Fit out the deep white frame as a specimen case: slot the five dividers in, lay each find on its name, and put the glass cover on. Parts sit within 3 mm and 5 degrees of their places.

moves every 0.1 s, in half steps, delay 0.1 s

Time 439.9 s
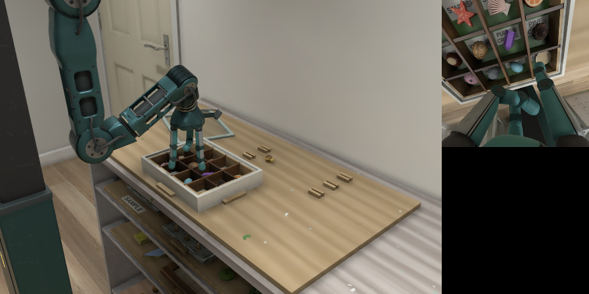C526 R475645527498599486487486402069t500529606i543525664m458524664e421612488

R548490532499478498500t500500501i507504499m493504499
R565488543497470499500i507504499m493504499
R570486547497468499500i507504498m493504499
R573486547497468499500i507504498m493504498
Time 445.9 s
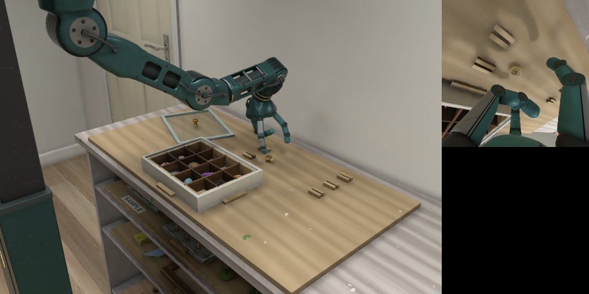C526 R535653565517597485571477433083t500528603i559534656m455526652e482595527

Rt500501502i495497499
Rt500500502i495497499
Rt500500502i495497499
Ri495497499
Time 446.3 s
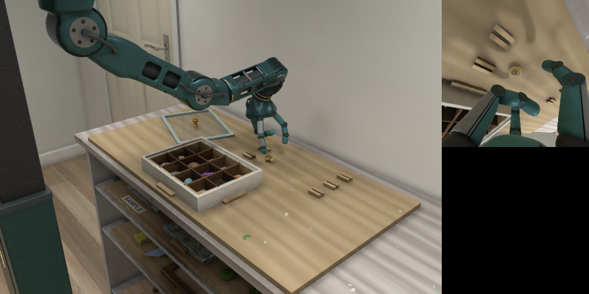C526 R535653565517597485571477433078t500530606i552530655m455526652e482595527

Ri495497498
Ri495497498
R500502500i499499500
R500512500i499499500
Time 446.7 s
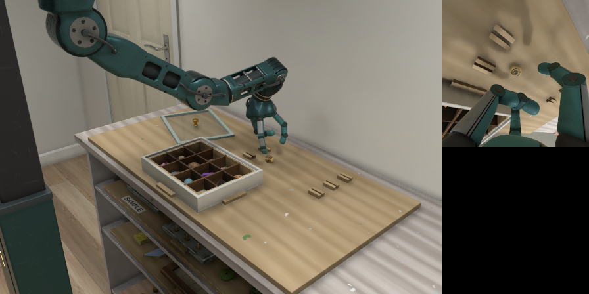C526 R535653565517597485571477433073t500529607i546526653m455526652e482595527

R500524500501498502500
R500532500
R500536500498498501500
R500530500t500500499
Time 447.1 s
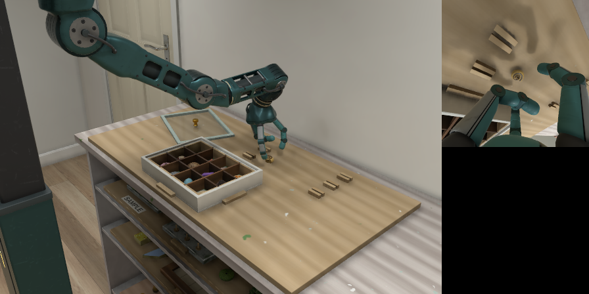C526 R535659565516597485572478434073t500530607i545526653m455526652e482594527

R500520500t500500499
R500510500t500500501
Rt500500501
Rt500499500
